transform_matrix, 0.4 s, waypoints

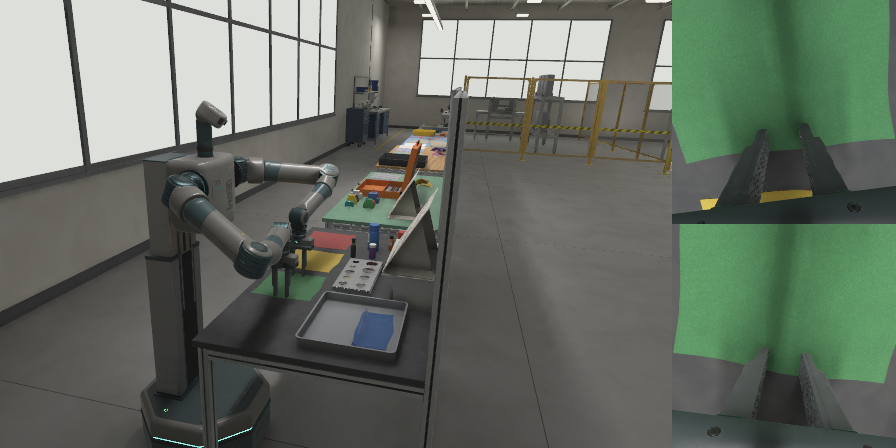R 405 -89 14, 0 0 -100, 100 -1 0, 36. L 407 128 14, 0 0 -100, -100 0 0, 36. Base. Camera 990 -1729 832, -21 93 -29, 97 23 3
right matrix: 0.006 1.000 -0.001 0.405 1.000 -0.006 0.002 -0.089 0.002 -0.001 -1.000 0.014; gripper: 0.036
left matrix: -0.002 -1.000 0.001 0.407 -1.000 0.002 -0.003 0.128 0.003 -0.001 -1.000 0.014; gripper: 0.036
base: 0.000 0.000 0.000

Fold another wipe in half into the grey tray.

right matrix: 0.006 1.000 -0.002 0.405 1.000 -0.006 0.002 -0.090 0.002 -0.002 -1.000 0.011; gripper: 0.030
left matrix: -0.002 -1.000 -0.001 0.407 -1.000 0.002 -0.004 0.129 0.004 0.001 -1.000 0.012; gripper: 0.029
